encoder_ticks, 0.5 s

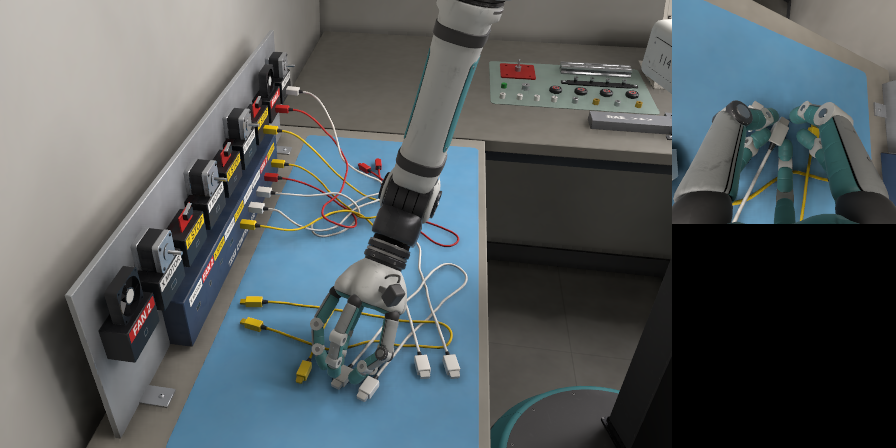R joints 0 68 99 -61 -37 123, 640 134 25, 45 52 -72, 58 -79 -21, 31, tips 0 -24 146, 23 -8 147, 14 19 147, -12 20 147, -22 -10 146. Torso joints 896. Camera 723 708 688, -10 -80 -59, -99 14 -1
2047,2826,3180,1353,1629,3451,31,0,-24,146,23,-8,147,14,19,147,-12,20,147,-22,-10,146,896

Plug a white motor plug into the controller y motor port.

2050,2833,3179,1357,1624,3442,0,0,-2,134,-8,3,126,-5,-6,126,6,-8,126,7,3,126,896
